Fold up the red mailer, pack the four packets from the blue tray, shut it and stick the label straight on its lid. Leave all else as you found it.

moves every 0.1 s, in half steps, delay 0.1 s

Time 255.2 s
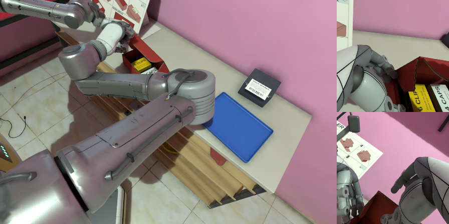C558 R467612399535574557539433563028t514520634i517582636m506547580r489544571e518580314 L468635419549564441431487429052t513484634i525416635m506415635r488414631e339590413

R519468521451500529500e515438496 Li500496500
R523464522456500526500e513442496
R513478510476500514500e504468501 Li500495501
R504492501493500505500 Lm501500500
hold
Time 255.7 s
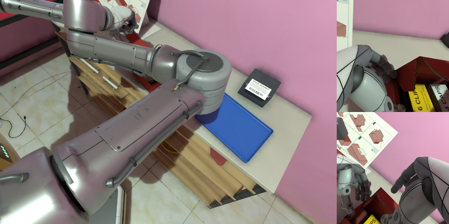C558 R469607401517595527549468581028t514520634i517582636m506547580r489544571e520568314 L468635419549564440431487429053t513483634i525415635m506414635r488414631e339590413

Li499495500
R502502500 Lt500502501
hold
R505496507504500499500
R510492514509502495500
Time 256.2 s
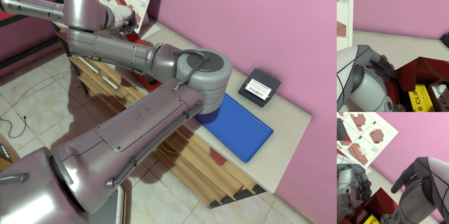C558 R469606401516595526549469581028t514520634i517582636m506547580r489544571e520568314 L468635419549564441431487429053t513483634i525415636m507414635r488414631e339590413

R515494521511502494500
R517500523511500494500
R515506519511500494500
R510512512509500495500 Lt500503500
R502520502507500497500
